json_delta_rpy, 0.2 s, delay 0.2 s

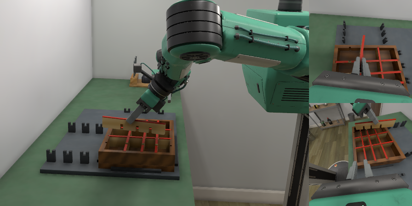R 426 -115 144, 3 77 -64, 100 -4 0, 21. L 537 100 137, 61 -14 -78, -22 -98 0, 6. Base. Camera 476 1137 510, -1 -96 -29, -100 0 4

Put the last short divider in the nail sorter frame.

{"left": {"position": {"x": -5.4, "y": 10.5, "z": -8.7}, "rotation": {"roll": -0.1, "pitch": 0.0, "yaw": 3.0}, "grip": 0.00}}
